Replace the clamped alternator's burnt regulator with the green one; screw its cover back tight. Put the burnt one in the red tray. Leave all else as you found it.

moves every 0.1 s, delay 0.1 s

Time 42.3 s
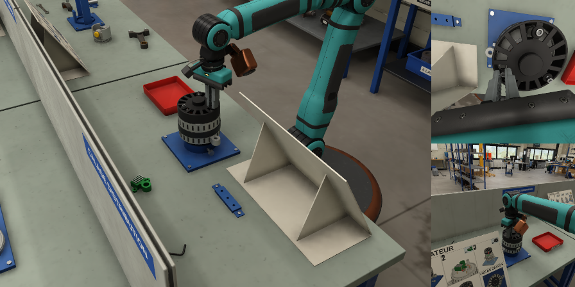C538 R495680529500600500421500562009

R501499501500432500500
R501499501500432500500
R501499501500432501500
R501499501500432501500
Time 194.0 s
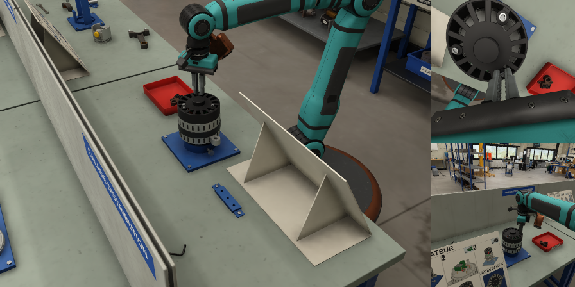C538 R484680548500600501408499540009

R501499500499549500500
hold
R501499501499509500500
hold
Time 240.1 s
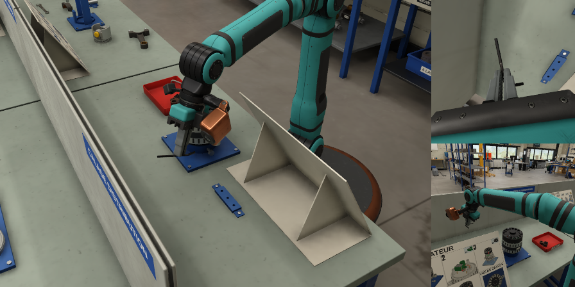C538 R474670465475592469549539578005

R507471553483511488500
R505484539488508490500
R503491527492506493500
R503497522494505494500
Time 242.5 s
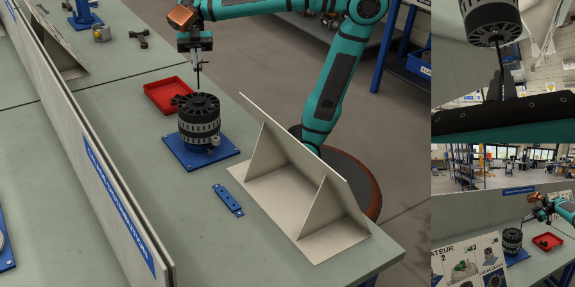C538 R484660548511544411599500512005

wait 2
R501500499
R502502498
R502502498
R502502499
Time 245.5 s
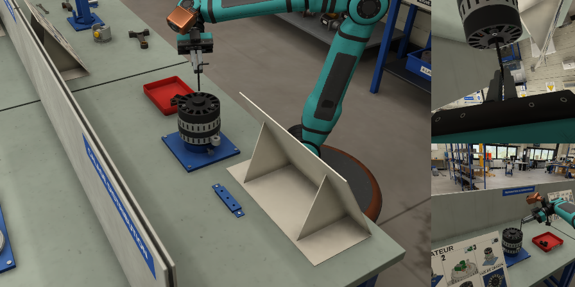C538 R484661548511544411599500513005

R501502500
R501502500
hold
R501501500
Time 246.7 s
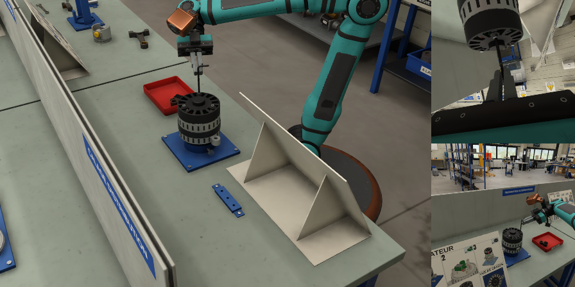C538 R484662548511544411599500513005

hold
R501500500500497500500
R501500500500493500500
R500500500500490500500
R500500500500490500500
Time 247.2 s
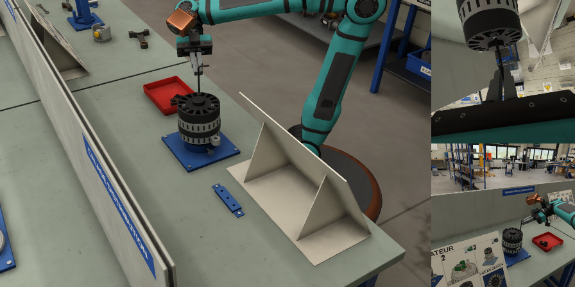C538 R484662548515543411599500517005

R501500500501497500500
R501501500501506500500
R502501500501512501500
R502501500500515501500
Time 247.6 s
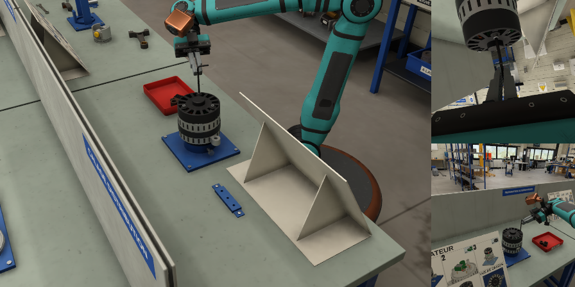C538 R484662548517543412598500519005

R501501500500515500500
R501501500501513500500
R501501500501505500500
R501501500501497500500
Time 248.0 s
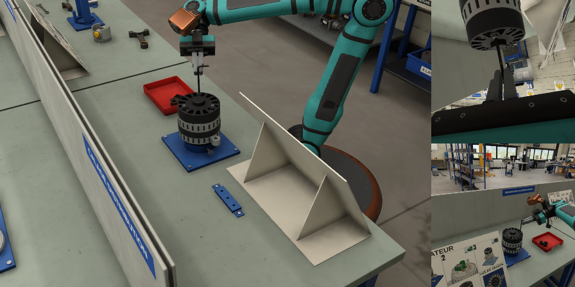C538 R484662548503543410600500503005

R500501500501492500500
R500501500501491500500
R501501500501493500500
hold
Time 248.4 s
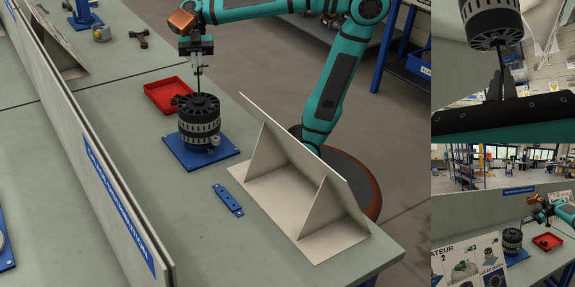C538 R484662548509544410599500510005

hold
hold
R501497500
R501494500
R501493500
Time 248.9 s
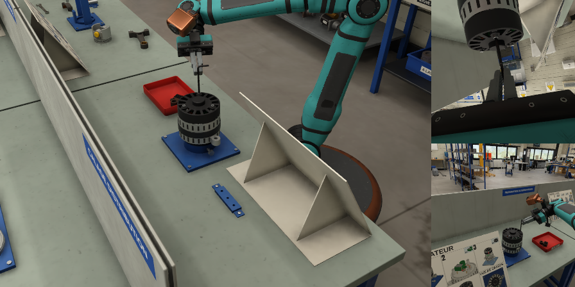C538 R484662548511544411599500513005

hold
hold
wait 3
R501500500
R501501500
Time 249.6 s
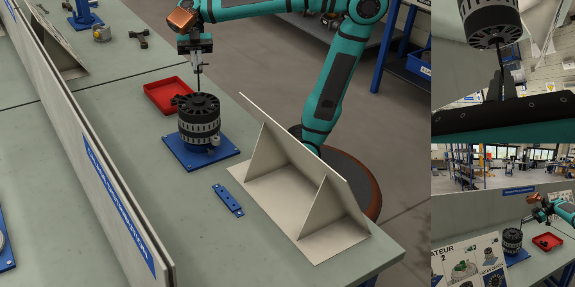C538 R484661548511544411599500513005

R501502500
hold
R501502500
hold
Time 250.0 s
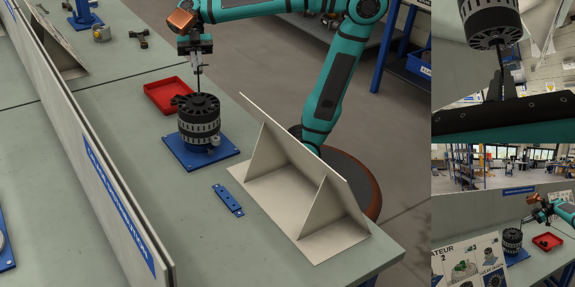C538 R484661548511544411599500513005

R501502500
hold
R501502500
R501502500
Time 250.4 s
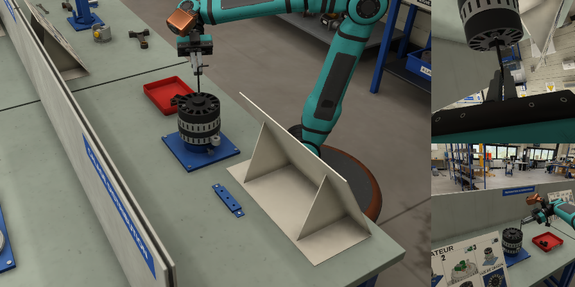C538 R484662548511544411599500513005

R501503500
R501499500
hold
hold
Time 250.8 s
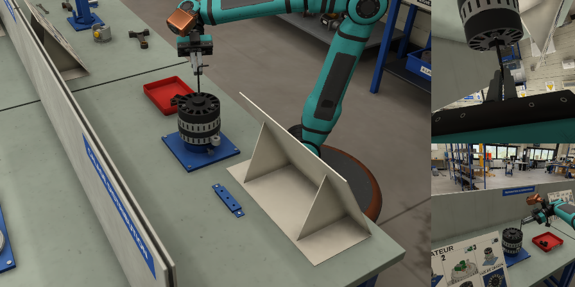C538 R484662548511543411599500513005

hold
hold
hold
R501500500500497500500
R501500500500493500500
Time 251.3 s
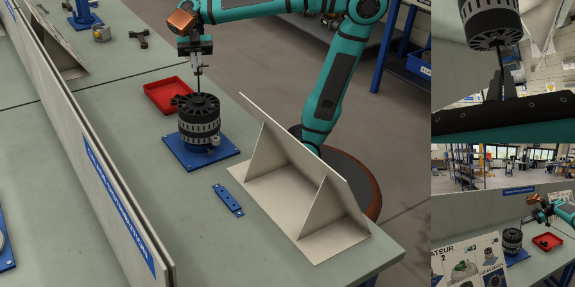C538 R484662548511544411599500513005

R501500500500490500500
R501500500500490500500
R501500500500497500500
R501501500500506500500
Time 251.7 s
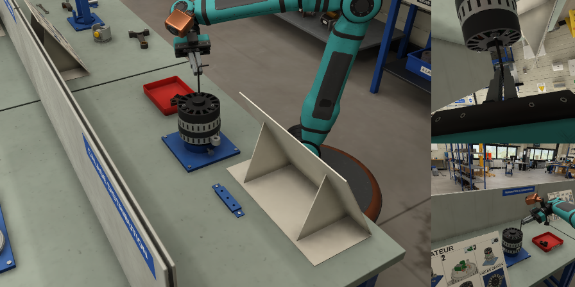C538 R484662548521544412597500523005

R502500500500512501500
R502500500501515501500
R501500500501515500500
R501501500501513500500
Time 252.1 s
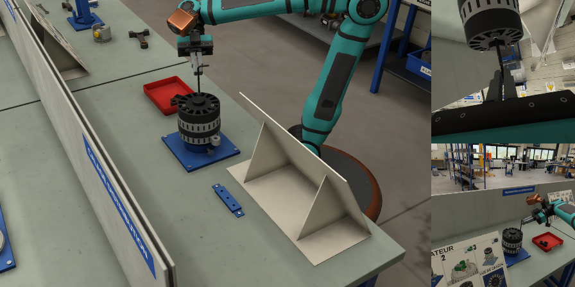C538 R484662548509544410599500510005

R501501500500505500500
R501501500500497500500
R500501500500492500500
R500501500501491500500
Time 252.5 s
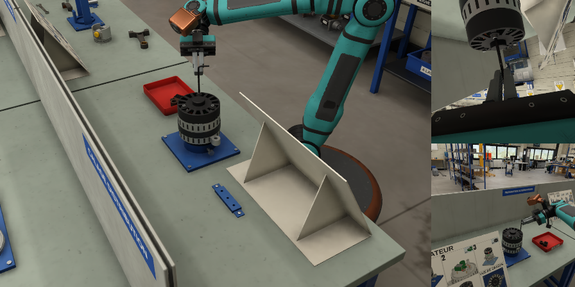C538 R484662548505543410600500505005

R501501500501493500500
hold
hold
hold
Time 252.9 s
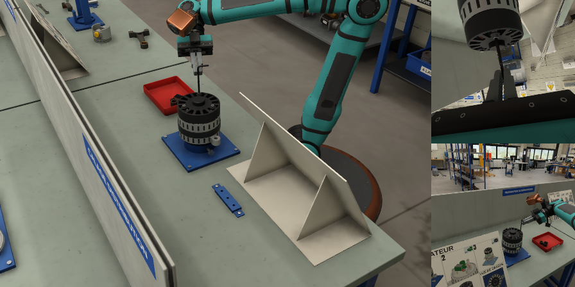C538 R484662548511543410599500512005

R501497500
R501493500
hold
hold
hold
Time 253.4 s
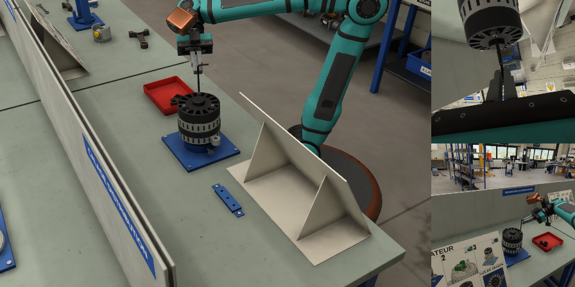C538 R484661548511544411599500513005

R501498500
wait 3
R501500500
R501501500
R501502501
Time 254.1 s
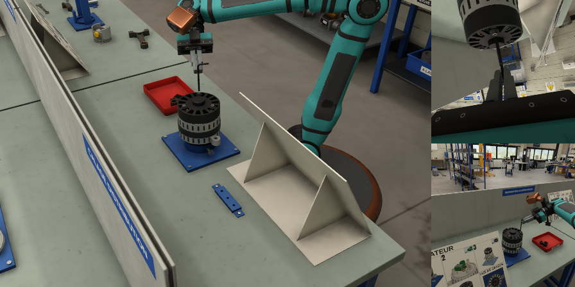C538 R484661548511544411599500513005

R501502501
hold
R501501500
R501501500
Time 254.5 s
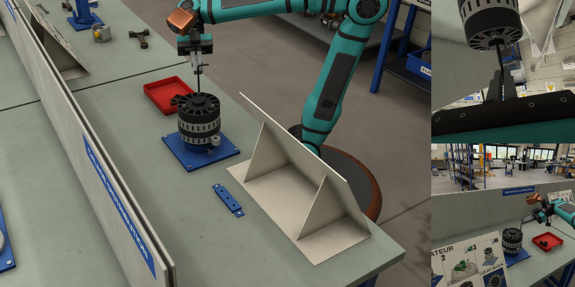C538 R484662548511544411599500513005

R501502500
R501502500
R501502500
R501502500
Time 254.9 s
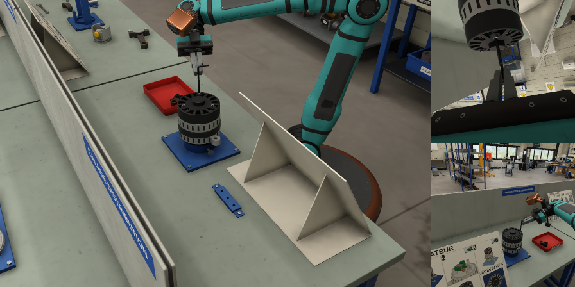C538 R484662548511544411599500513005

R501499500
hold
hold
hold
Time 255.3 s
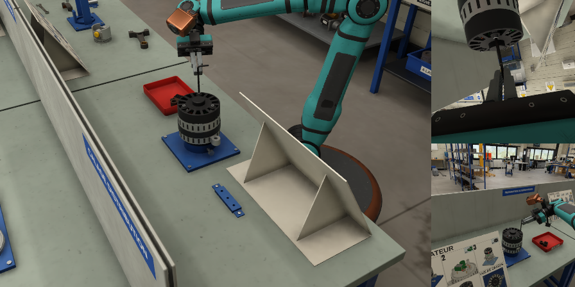C538 R484662548512544411599500513005

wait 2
R501500500500497500500
R501500500500493500500
R501500500500490500500
R501500500500490500500
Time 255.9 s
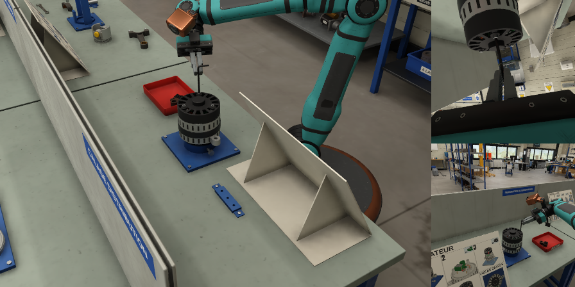C538 R484662548514544411599500516005

R501501500500497500500
R501501500500506500500
R501501500501512501500
R502501500501515501500
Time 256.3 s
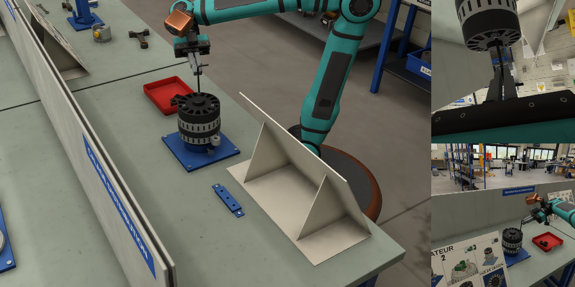C538 R484662548519543412598499521005

R501501500501515500500
R501501500501513500500
R501501500501505500500
R501501500501497500500
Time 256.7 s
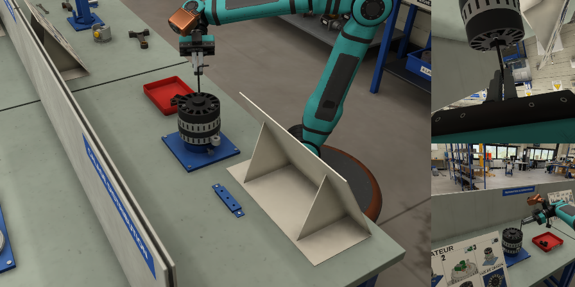C538 R484662548504543410600500504005

R500501500501492500500
R500501500501491500500
R501501500501493500500
hold
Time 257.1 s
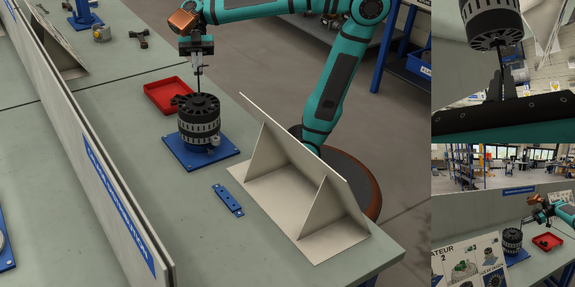C538 R484662548508544410600500509005

hold
hold
R501499500
R501497500
R501496501
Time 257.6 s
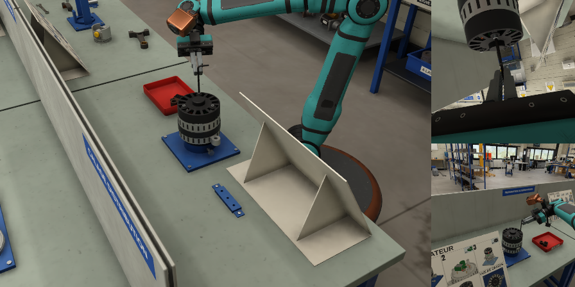C538 R484662548512544411599500513005

R501496502
R501497502
hold
hold
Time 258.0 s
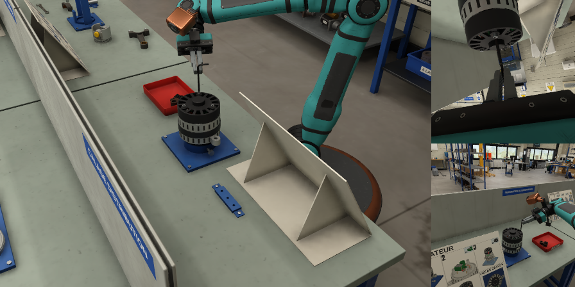C538 R484661548512544411599500513005

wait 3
R501500499
R501501499
hold
R501501500
R501501500
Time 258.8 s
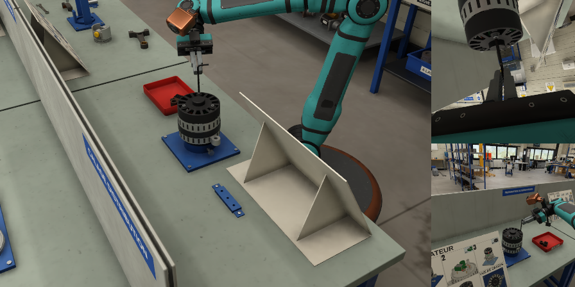C538 R484662548512544411599500513005

R501502500
hold
R501501501
R501502500
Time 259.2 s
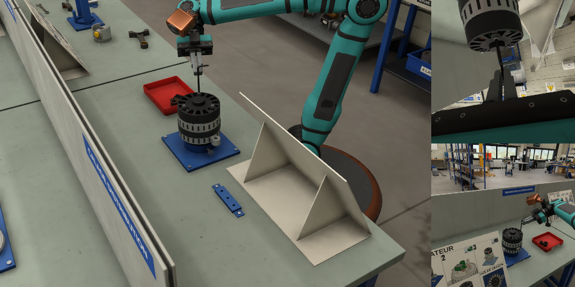C538 R484663548512544411599499513005

hold
R501501500
hold
hold
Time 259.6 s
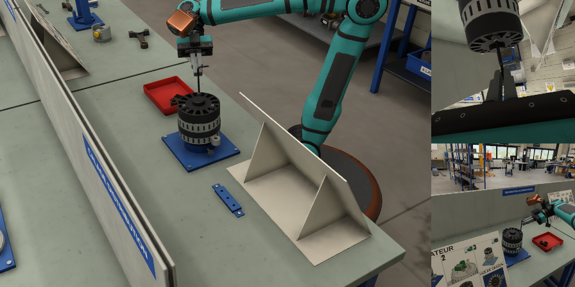C538 R484663548512544411599500513005

R501500500500500500521
hold
hold
hold
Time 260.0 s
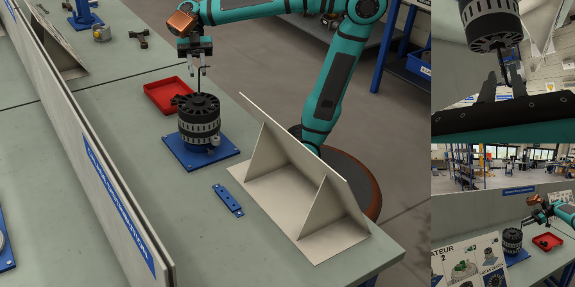C538 R484664548512544411599499513026

R501496506
R499491515
R499486521505503496500
R500482520513509489500
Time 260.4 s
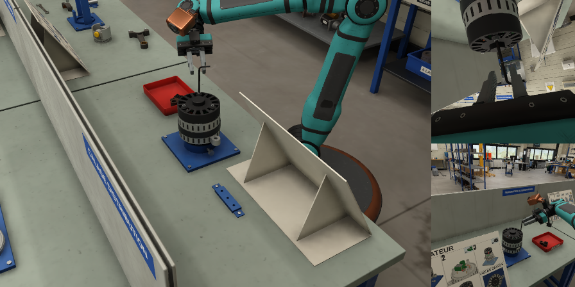C538 R484662551512544411599499513026

R503482513519513484500
R505484505520514483500
R504489499518513485500
R504491496516513487500
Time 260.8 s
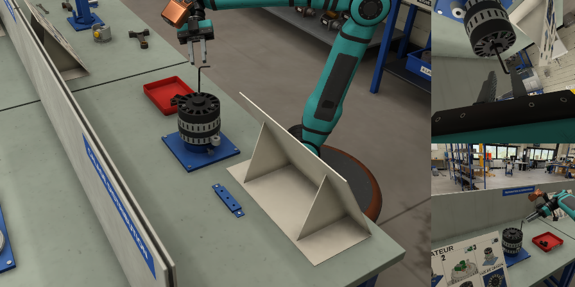C538 R484656555509559420598481497026

R505492495518517487500
R506490494522522485500
R506491494523524485500
R505493495521523487500
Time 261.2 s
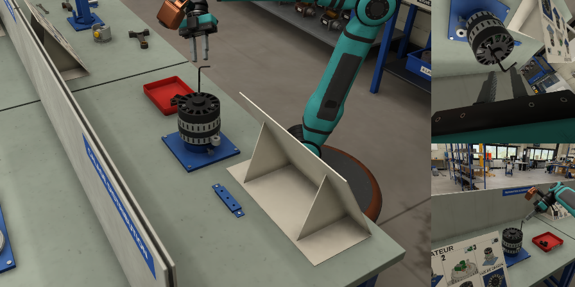C538 R486654553505575434590468470026

R505497496517521490500
R505499496516520492500
R506501496518523492500
R506501495522529492500
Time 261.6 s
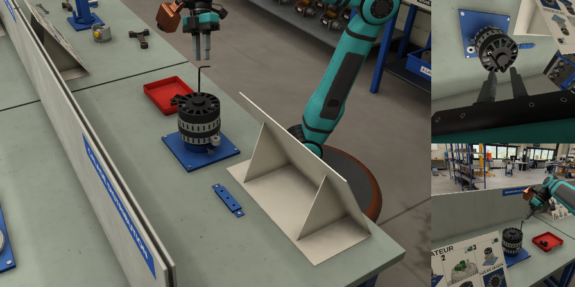C538 R487653552501587452574466441026

R506501495524534493500
R507501494525537496500
R506500494523537498500
R506499495521534500500
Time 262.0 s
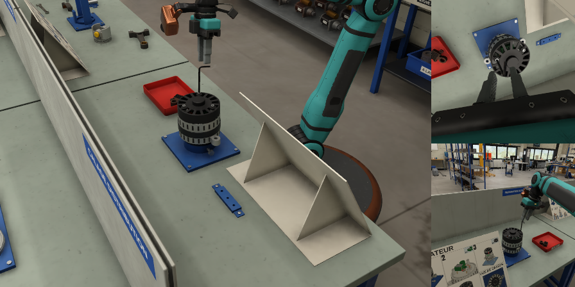C538 R489654550495598479541483410026

R505499496516526502500
R504499498509515502500
hold
hold
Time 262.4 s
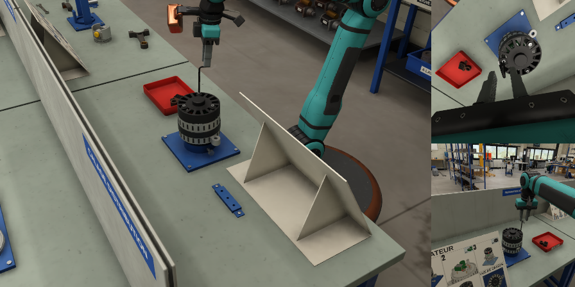C538 R490654549490599499513500401026

hold
R498505500500498496500
R495510501501496494500
R494516500501496494500
R497518500501498496500
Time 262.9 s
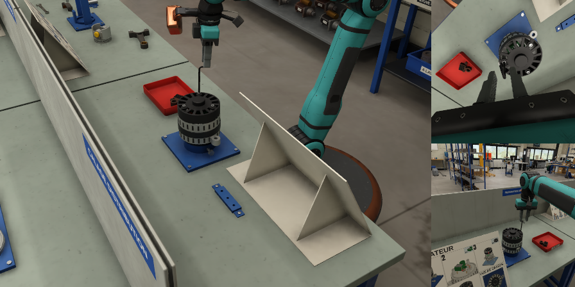C538 R490655549493600499515500401026

R500517500
R501515501
R501510501
hold
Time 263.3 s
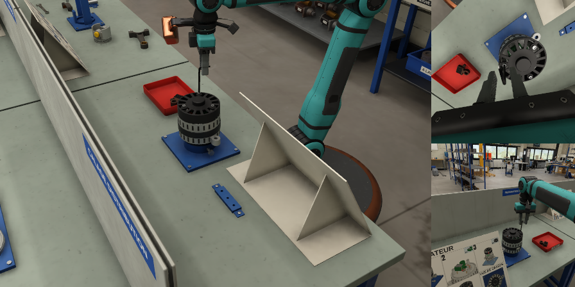C538 R488662549497600500517500401026

R501500500
hold
R501499500499500500474
hold
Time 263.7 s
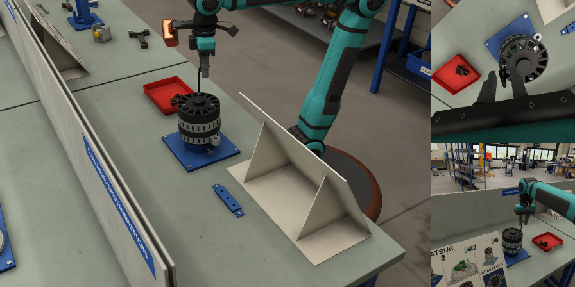C538 R488663549497600500517500401026

hold
hold
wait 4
R500499500501500498500
R499500499501502496500
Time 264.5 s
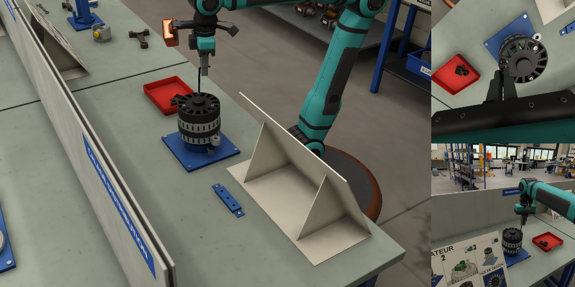C538 R488663549497600499517499401005

R499500498501513496500
R499500497500527498500
R500500496500537500500
R500500495500540500500
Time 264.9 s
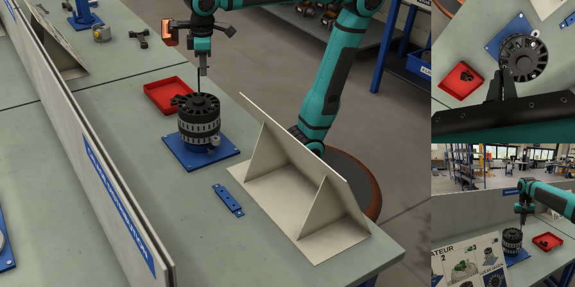C538 R488663548500600500498500400005

R499500495501541500500
R499500495500541500500
R499500496500542500500
R499500497500542500500
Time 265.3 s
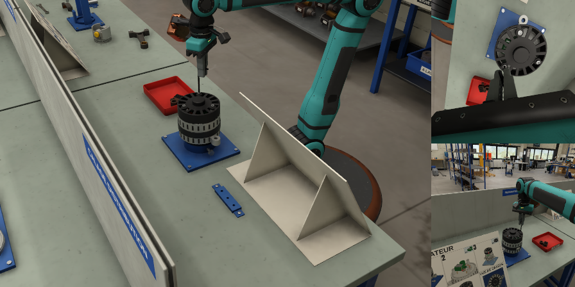C538 R487663546500600500452500412005

R499500497500542500500
R499500498500543500500
R499500499500543500500
R499500499500543500500
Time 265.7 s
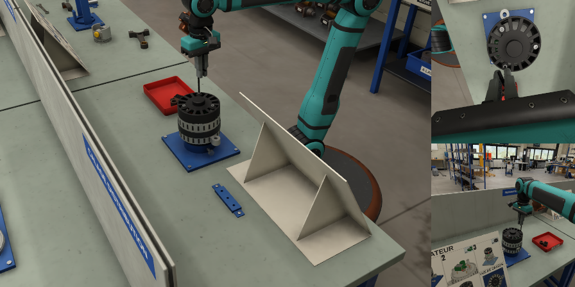C538 R487663545500600500417500444007

R499500499500543500500
R498500499500543500500
R498500499500543499500
R498500499500543499500
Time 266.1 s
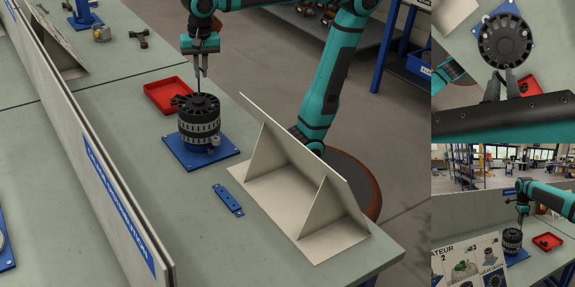C538 R486663545500600499401499490012

R498500500500543499500
R497500500500543500500
R497500500500544500500
R497500500500543500500
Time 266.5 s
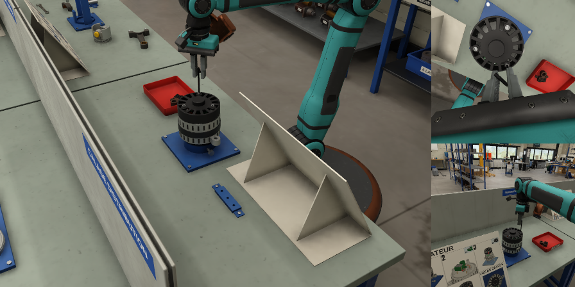C538 R485663544500600499407500537016

R498500501500536499500
R499500501500527499500
R500500501500517499500
hold
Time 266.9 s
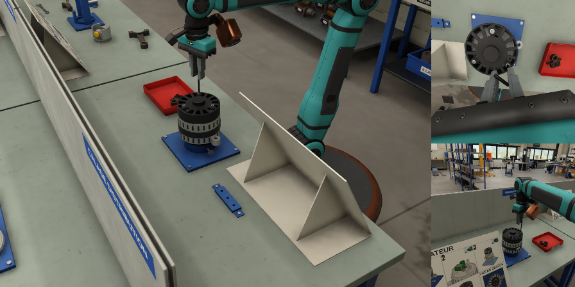C538 R484663544500600499426500567019

hold
hold
R501500500500485500500
R501500500500464500500
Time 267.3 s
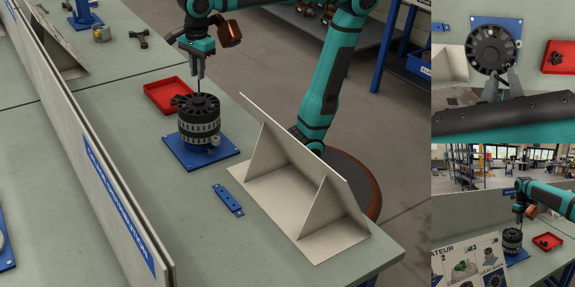C538 R484663544500600499428500570019

R502500500500449500500
R502499500500447500500
R502499500500458500500
R502498500500471500500
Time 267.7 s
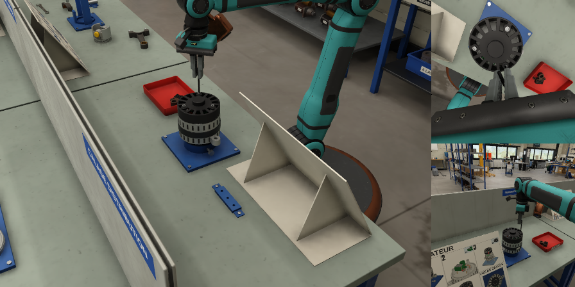C538 R484663544500600500402500519005

R503492500500481500500
R503485499500483500500
R506483496500472501500
R508487493500458501500
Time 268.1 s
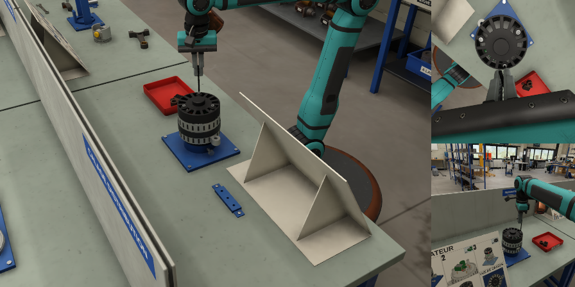C538 R485660544501600500400501493005

R510493492500447500500
R510496491500443500500
R510497491499443500500
R510498491499444500500
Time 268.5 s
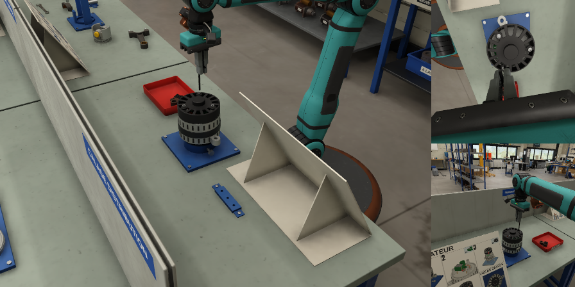C538 R487658541501600500423501436005

R510498493499452500500
R508499494500460500500
R507499495500467501500
R506499495499468501500
